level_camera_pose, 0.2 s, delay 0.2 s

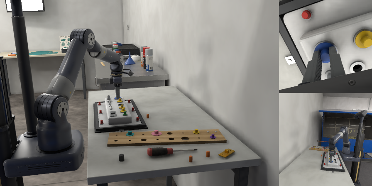R -142 462 1657, 0 100 0, 16 0 -99, 17. Base. Camera 531, -1 26 97, 100 3 0
R464616664500600500516500401017 B500500500

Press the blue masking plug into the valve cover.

R465616664499600499516499401030
